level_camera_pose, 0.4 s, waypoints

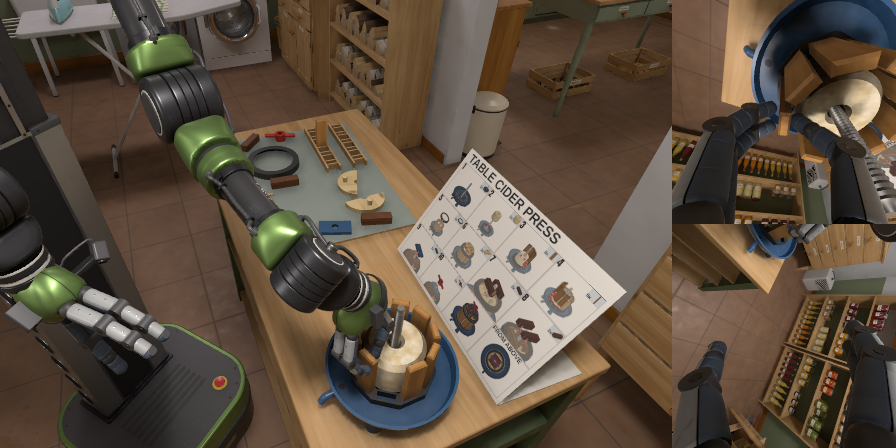R -248 479 293, 72 64 -28, 59 -77 -23, 126, tips 0 -75 146, 12 74 147, -12 74 147. L 55 624 376, 14 98 -14, 76 -2 65, 15, tips 0 16 144, 12 -16 147, -12 -16 147. Base. Camera 773, 0 67 74, 100 -1 0
R438620323572564472559423477126t500500500i500500500m500500500 L514656344514598486576498565015t500500500i500500500m500500500 B500500500

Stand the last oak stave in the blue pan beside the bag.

R438620323572564472560423477126 L513646348516598488576496565035t500511501i500490500m500490500
